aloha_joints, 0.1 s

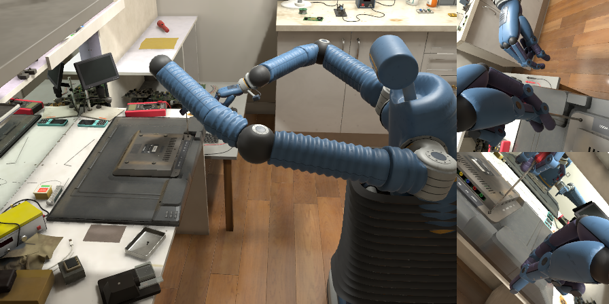R joints 119 64 -93 124 49 -61 64, 772 -269 86, 34 5 -94, 93 13 35, 1, tips 16 30 144, 15 57 142, 6 35 82, -9 31 70. L joints 119 7 -83 53 127 -86 -79, 899 -138 171, 16 -9 -98, 58 82 2, 0, tips 17 -53 143, 24 -37 140, 6 -46 143, -9 -36 58. Torso joints 117. Camera 532 1428 952, 10 -85 -52, -99 -10 -3
[2.083, 0.120, -1.449, 0.924, 2.215, -1.495, -1.383, 0.00, 0.017, -0.053, 0.143, 0.024, -0.037, 0.140, 0.006, -0.046, 0.143, -0.009, -0.036, 0.058, 2.085, 1.118, -1.619, 2.157, 0.851, -1.056, 1.112, 0.01, 0.016, 0.030, 0.144, 0.015, 0.057, 0.142, 0.006, 0.035, 0.082, -0.009, 0.031, 0.070, 0.117]

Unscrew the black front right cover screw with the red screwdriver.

[2.084, 0.137, -1.456, 0.959, 2.203, -1.450, -1.319, 0.00, 0.019, -0.075, 0.134, 0.018, -0.027, 0.134, 0.005, -0.025, 0.131, -0.009, -0.036, 0.058, 2.083, 1.117, -1.620, 2.156, 0.850, -1.054, 1.112, 0.01, 0.015, 0.026, 0.144, 0.015, 0.057, 0.142, 0.006, 0.035, 0.082, -0.009, 0.031, 0.070, 0.118]
